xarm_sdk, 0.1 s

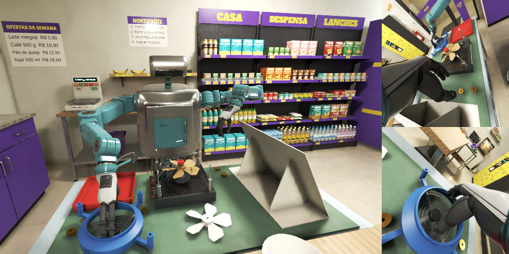R 723 -249 851, -2 0 -100, 100 -2 -2, 96, tips 13 -9 124, 23 116 119, 3 115 124. L 419 238 995, 0 0 -100, -57 82 0, 42, tips 15 -18 124, 24 -75 125, 7 -75 125. Base. Camera 1264 -113 1291, -94 20 -28, 21 98 -1
right.set_servo_cartesian([722.9, -248.9, 850.8, -178.8, 0.2, 88.9])
right.set_gripper_position(850)
right.move_thumb(12.7, -8.8, 123.6)
right.move_index(23.4, 115.9, 118.6)
right.move_middle(3.4, 115.3, 124.5)
left.set_servo_cartesian([419.1, 237.6, 995.2, -180.0, 0.1, -145.3])
left.set_gripper_position(372)
left.move_thumb(15.1, -18.2, 124.5)
left.move_index(23.7, -75.1, 125.4)
left.move_middle(6.7, -75.3, 125.4)
base.move(0.0, 0.0, 0.0)

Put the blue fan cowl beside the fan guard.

right.set_servo_cartesian([722.5, -248.9, 837.2, -178.7, 0.2, 89.1])
right.move_thumb(12.5, -34.6, 110.6)
right.move_index(25.5, 127.1, 112.2)
right.move_middle(1.2, 132.4, 116.8)
left.set_servo_cartesian([418.8, 237.7, 995.5, -179.9, 0.1, -145.3])
left.set_gripper_position(375)
left.move_thumb(15.2, -18.1, 124.5)
left.move_index(23.6, -75.2, 125.4)
left.move_middle(6.8, -75.2, 125.4)
base.move(-0.1, 0.0, 0.0)
